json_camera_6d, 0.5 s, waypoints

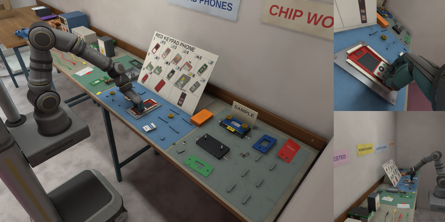R -134 -4 1102, 7 73 68, 68 46 -57, 0, tips 15 32 90, 16 47 91, 5 37 62. Base. Camera 704, 1 -78 -63
{"arm": {"position": [-0.134, -0.004, 1.102], "rotation": [0.730, -0.507, 0.459, 0.680, 0.464, -0.568], "gripper": 0.000, "thumb": [0.015, 0.032, 0.090], "index": [0.016, 0.047, 0.091], "middle": [0.005, 0.037, 0.062]}, "base": [0.000, 0.000, 0.000]}

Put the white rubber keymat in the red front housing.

{"arm": {"position": [-0.136, -0.010, 1.097], "rotation": [0.730, -0.505, 0.460, 0.680, 0.465, -0.567], "gripper": 0.001, "thumb": [0.015, 0.030, 0.091], "index": [0.015, 0.050, 0.094], "middle": [0.005, 0.036, 0.063]}, "base": [0.000, 0.000, 0.000]}
